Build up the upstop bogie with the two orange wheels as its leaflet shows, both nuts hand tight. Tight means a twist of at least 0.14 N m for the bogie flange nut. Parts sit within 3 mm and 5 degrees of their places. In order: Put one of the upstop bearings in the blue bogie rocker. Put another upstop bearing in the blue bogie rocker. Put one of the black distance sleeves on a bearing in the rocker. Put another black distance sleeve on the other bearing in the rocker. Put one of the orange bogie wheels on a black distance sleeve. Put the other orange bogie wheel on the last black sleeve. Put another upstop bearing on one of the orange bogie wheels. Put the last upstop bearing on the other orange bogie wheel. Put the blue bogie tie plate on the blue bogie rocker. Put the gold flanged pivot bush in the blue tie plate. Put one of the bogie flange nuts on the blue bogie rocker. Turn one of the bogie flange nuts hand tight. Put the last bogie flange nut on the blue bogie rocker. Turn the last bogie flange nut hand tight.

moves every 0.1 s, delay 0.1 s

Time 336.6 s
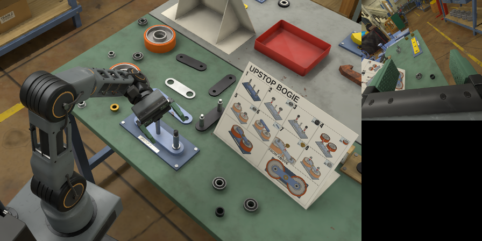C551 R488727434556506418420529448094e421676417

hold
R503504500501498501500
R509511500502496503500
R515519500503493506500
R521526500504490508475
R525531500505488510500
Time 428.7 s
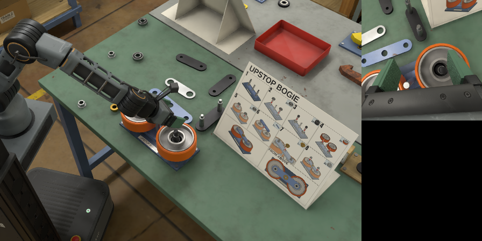C551 R491767486562570536554496416086e388689484

R482506547500491500500
R481505550501490501500
R482505549501490501500
R482506549500489501500
R481506550500489501500
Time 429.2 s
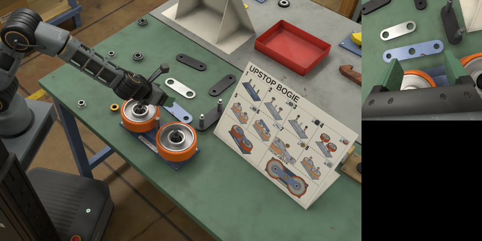C551 R482770510554570546567496426069e385686493

R481506550501489501500
R481506550501489501500
R481506550501488501500
R481506550501488500500
R481506549501489500500
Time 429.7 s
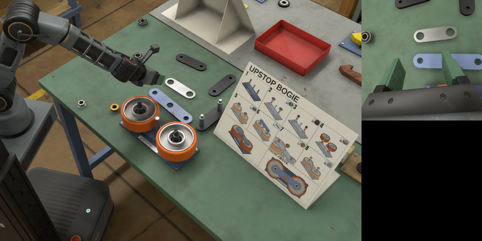C551 R471774538542571557582498442069e384686501

R481505548501489501500
R481505550501488501500
R482506549501489500500
R481506549501489501500
R481505549501489501500
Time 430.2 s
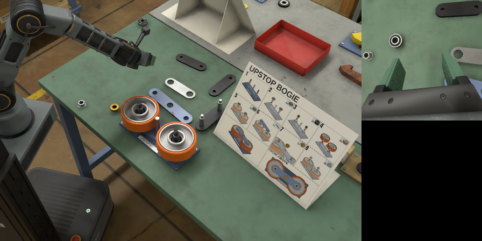C551 R459777569527570566593499463069e385688511

R483507547501490500500
R486513542501492500500
R490520534501494500500
R496520521501496500500
R500516510
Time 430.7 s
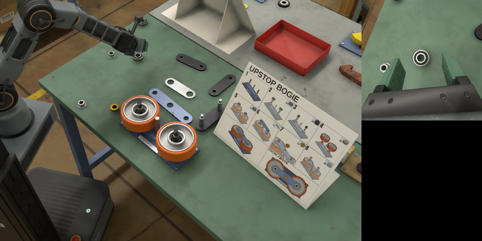C551 R452785589517570570597500476069e389695522

R501509504
R500503501
hold
hold
hold
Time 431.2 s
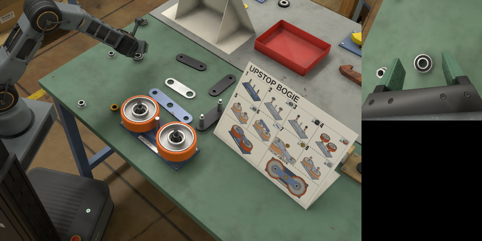C551 R453788590517569570597500477069e390696523

hold
R500506504
R501513508
R501518510
R500519508
R500517505
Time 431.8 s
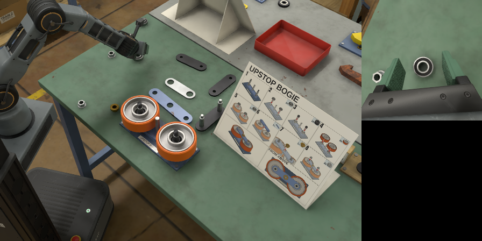C551 R453795594517569570597500477069e393701526

R500513503
R500507501
hold
hold
R500500500500500500464
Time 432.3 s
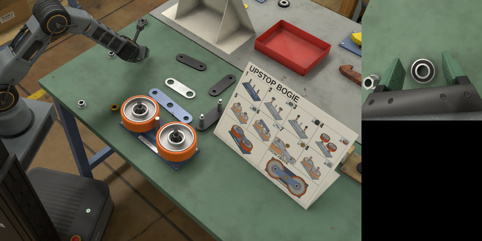C551 R453799595517569570597500477069e395703527

hold
hold
hold
hold
hold
hold
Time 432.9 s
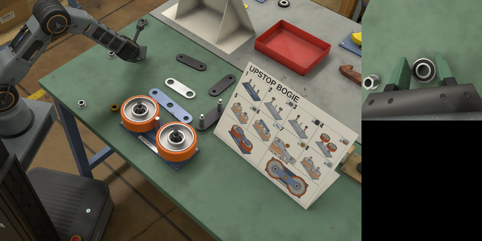C551 R453799595517569570597500477045e395703527

hold
R500491499
R501481497
R501473489500502500500
R502472479500504500500
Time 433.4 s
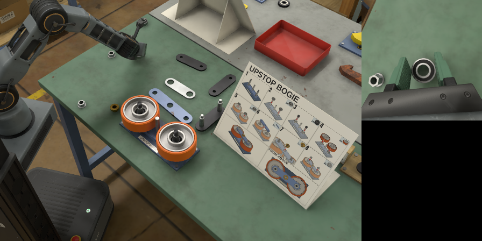C551 R453790592518569570597500474045e392699525

R504475466500506500500
R505481456500508501500
R506484452500509500500
R506485452500509500500
R505486452500509500500
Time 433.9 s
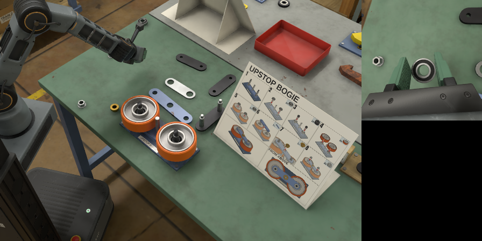C551 R456780567529569566591500459045e385688512

R506486451499510500500
R506486450499511500500
R506486451500511500500
R506485451500511500500
R506485451500511501500
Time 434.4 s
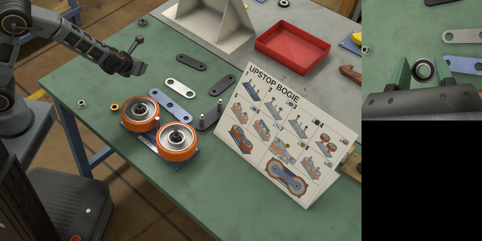C551 R459772539542569559581500442045e376682500

R506486451500512501500
R507486450499512500500
R507486450499512500500
R507487451500512500500
R506491454500512500500
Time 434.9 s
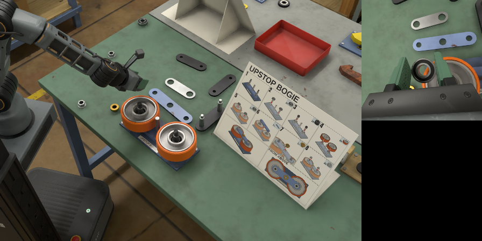C551 R462765514553569549568501426045e369679493

R505496460500511500500
R503505474500507500500
R502512489
R501510497
hold
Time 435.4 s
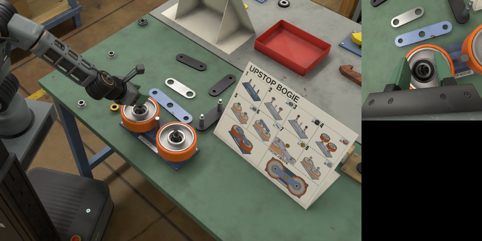C551 R464767502558569543560501420045e370679490

hold
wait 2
R500502500
R500504499
R500505499
R500505500
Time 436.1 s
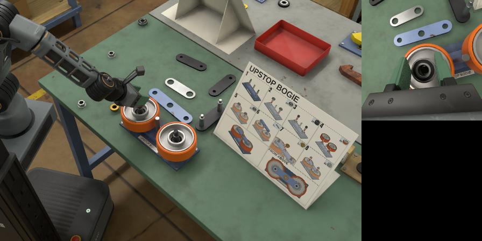C551 R464768502558569543559501420045e371679490

R500505500
R500505500
R499505500
R499505500
R500505500
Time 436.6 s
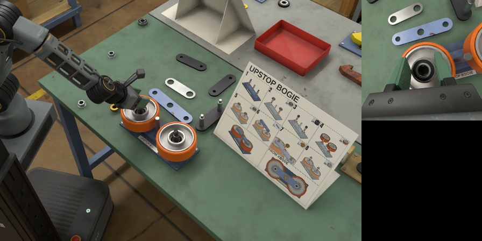C551 R464772502558569543559501420045e373680490

R500505500
R500504500
R500504500
R500505500
R500505500
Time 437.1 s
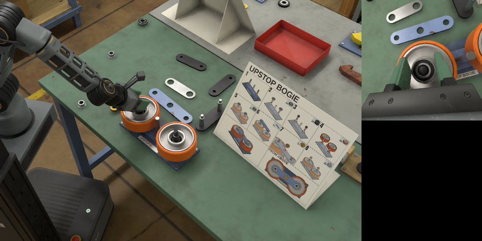C551 R464774502557569543560501420045e374681490

R500505500
R500505500
R500505500
R500505500
R500505500
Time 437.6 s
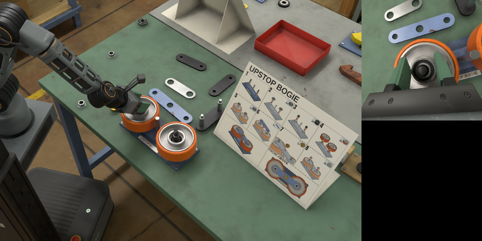C551 R464777502557570543560501420045e377682489

R500505500
R500505500
R500505500
R500505500
R500506500
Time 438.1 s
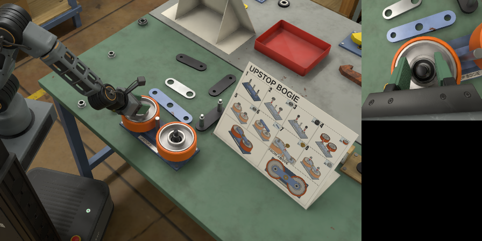C551 R464780502558569543560500420045e378683489

hold
R501500500500500500500
hold
hold
hold
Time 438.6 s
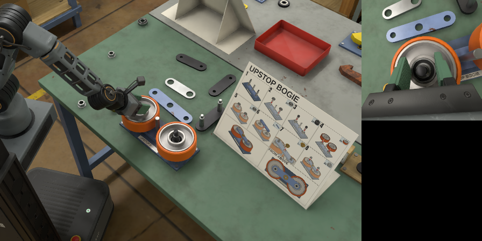C551 R464780502558569543560500420045e378683489

hold
hold
R500500500500501501516
hold
hold
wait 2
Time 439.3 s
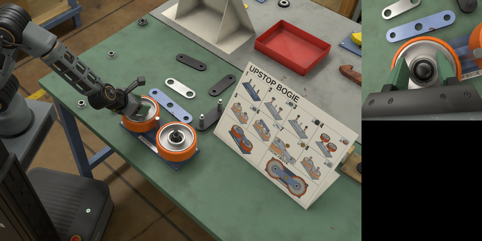C551 R464780502558570543559500419061e378683489

hold
hold
R500500500
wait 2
R496492497
R492483495
R488475499500498500500
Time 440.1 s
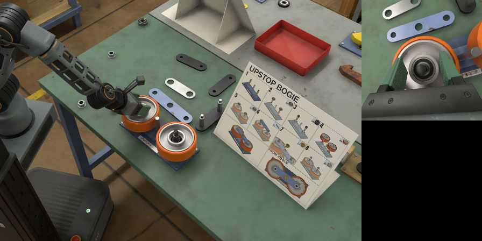C551 R462776501558570543559500419061e374681489

R488470507500496500500
R492472524500494500500
R495478541501491500508
R497484551501490500500
R498489553501489499500
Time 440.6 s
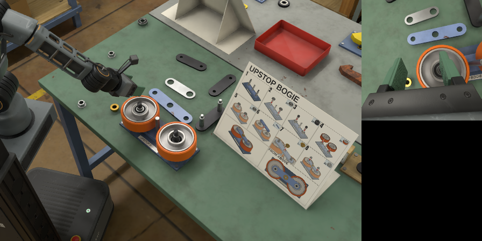C551 R458763517552569550569501428061e364677494

R498494554501489499500
R498498554501489500500
R498499554500489500500
R498500554500490499500
R498500555501491499500
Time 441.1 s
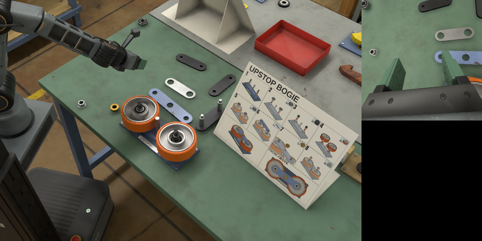C551 R457761547542568560582500443069e368678501

R498500554501491500500
R499500554501491500500
R499500554501492500500
R499500555501492500500
R498500554501493499500
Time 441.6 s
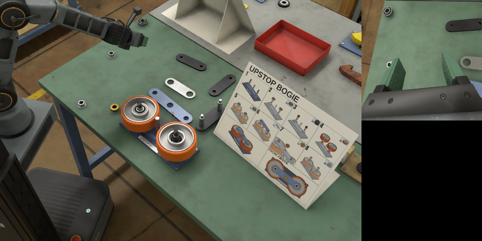C551 R455761580531567567591500458069e375683511

R499501554501493499500
R499501554501494500500
R499500554501495500500
R499500554501495499500
R500503554501495499500
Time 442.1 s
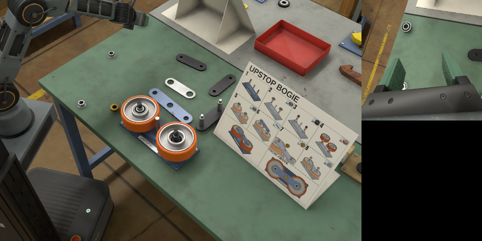C551 R454761608524566571595500468069e382691525

R500507553501495500500
R500514552501496500500
R500521549501497500500
R500529545501498500500
R500534541502498499500
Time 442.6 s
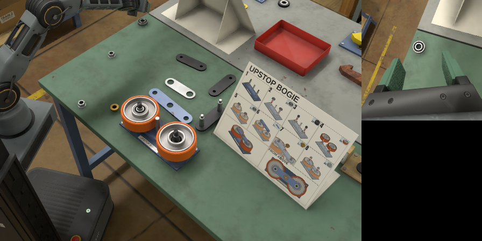C551 R453772638518566573597501475069e389708541

R501536534
R502535526
R503529517
R503521509
R501512504
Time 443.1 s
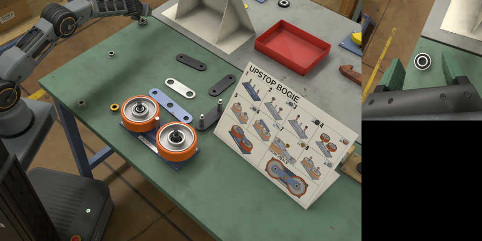C551 R454786648518565574597500476069e392726550

hold
hold
hold
hold
R501506505
R501513510
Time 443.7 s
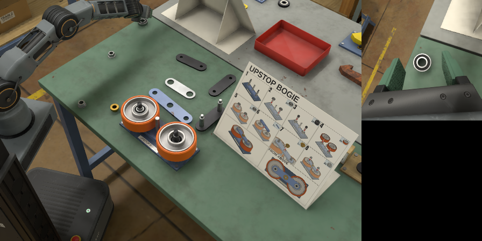C551 R454789650519564574597500475069e392728551

R500519512
R500519511
R500517508500500500500
R500514504
R500508501
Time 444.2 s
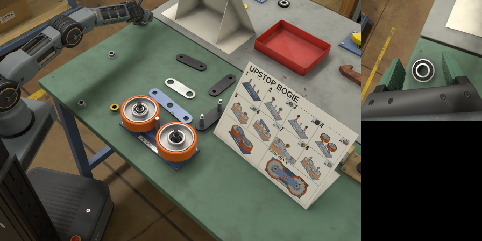C551 R454797654518565574597500476069e393740554

hold
hold
R500500500500500500465
hold
hold
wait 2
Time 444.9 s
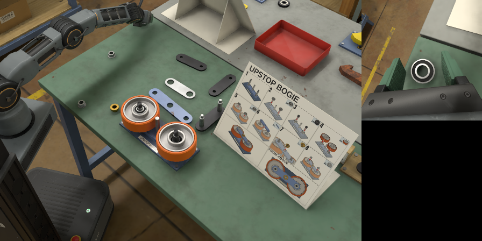C551 R454798654518564574597500476058e393741554

hold
hold
hold
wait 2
R501491499
R501480496
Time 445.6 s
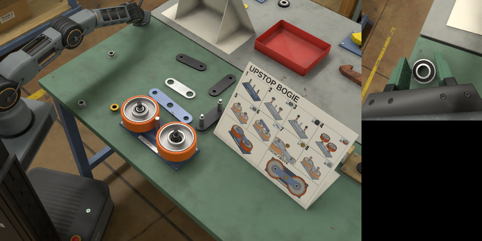C551 R454798654518564574597501476045e393740554

R503473486500501500500
R504477480
R503489488500501500500
hold
hold
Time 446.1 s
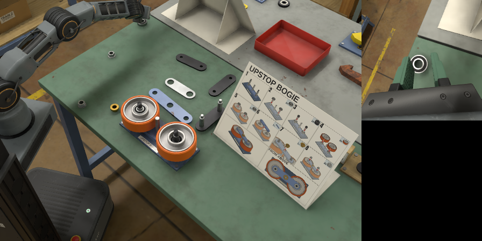C551 R456788648520564574597500474034e393729551

hold
R500500500500500500535
hold
hold
hold
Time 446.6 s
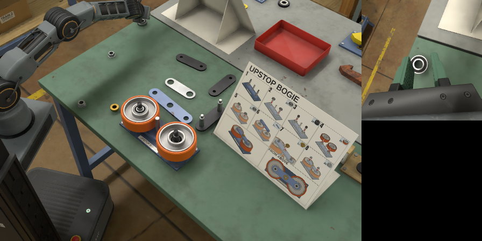C551 R455788648520564574597500474044e393729551

hold
hold
hold
hold
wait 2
R498505505
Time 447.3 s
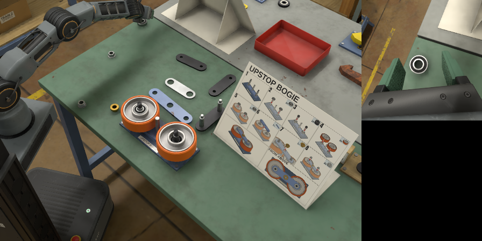C551 R455788648520564574597500474069e393729551

R496512509
R494518511
R495518511
R498516507
R499514503
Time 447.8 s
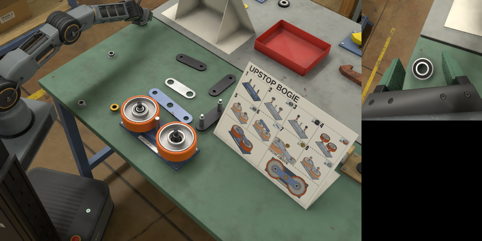C551 R453797654519565574597500474069e393738554

hold
R499502501
R500500500
hold
R500500500500500499465
